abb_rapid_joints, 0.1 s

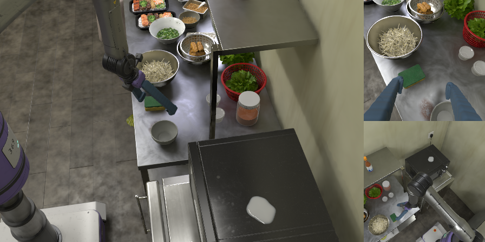R joints -14 55 125 -36 -25 -1, 661 260 102, 26 32 -91, 78 -63 1, 132. Torso joints 381. Camera 653 -907 1402, 6 63 -78, 99 -14 -4
MoveAbsJ [-14.0,55.2,124.9,-36.1,-24.6,-1.3], vmax, fine, tool0;
g_MoveTo 132.1;
Set_torso [381.0];

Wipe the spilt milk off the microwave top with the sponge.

MoveAbsJ [-13.8,55.8,122.2,-48.7,-23.5,2.5], vmax, fine, tool0;
